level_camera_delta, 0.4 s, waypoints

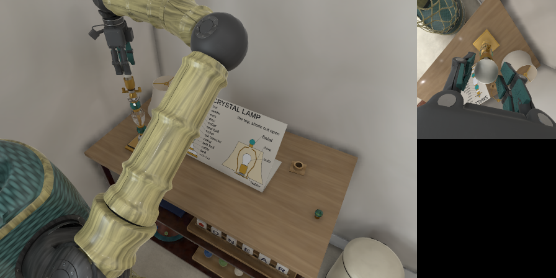R -308 536 906, 0 100 0, 2 0 100, 53. Base. Camera 943, -2 71 70, 100 3 0

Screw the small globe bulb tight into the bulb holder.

R500500500500399500500 B500500500
